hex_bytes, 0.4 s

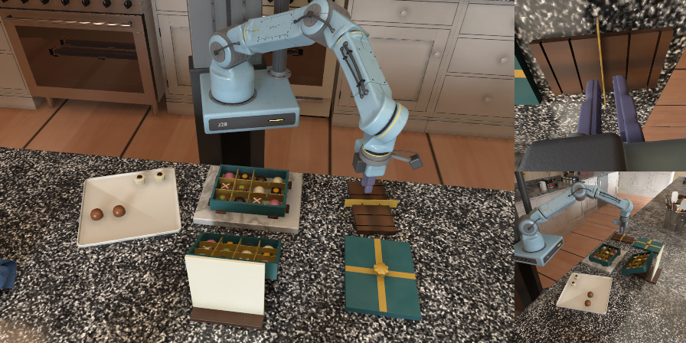R 263 684 748, 1 100 2, -10 -2 99, 13. Base. Camera 761, 0 65 76, 100 0 0

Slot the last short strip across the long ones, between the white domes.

7047D68A883E81E98DD1C800800800
